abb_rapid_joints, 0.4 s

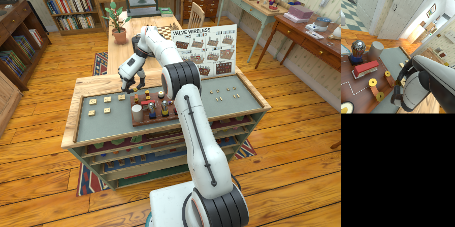R joints -5 54 49 -1 113 -152, 697 184 73, 0 5 -100, -45 89 4, 8, tips 25 45 154, 26 85 156, 9 63 90, -14 58 80, -31 59 73. Torso joints 461. Base. Camera 17 140 673, 62 -14 -77, -23 -97 0
MoveAbsJ [-4.9,53.7,48.8,-0.6,113.4,-152.4], vmax, fine, tool0;
g_MoveTo 7.9;
Set_thumb [24.8,44.9,153.9];
Set_index [25.7,85.2,156.5];
Set_middle [9.3,63.1,89.8];
Set_ring [-14.2,58.4,80.5];
Set_little [-30.8,58.7,72.8];
Set_torso [461.4];
Set_base [0.0,0.0,0.0];

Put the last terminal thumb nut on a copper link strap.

MoveAbsJ [-5.5,56.2,46.1,-3.0,116.6,-154.8], vmax, fine, tool0;
g_MoveTo 0.0;
Set_thumb [25.0,52.2,151.7];
Set_index [27.2,76.5,152.4];
Set_middle [9.3,64.4,88.7];
Set_ring [-15.0,61.3,79.1];
Set_little [-30.6,59.3,72.3];
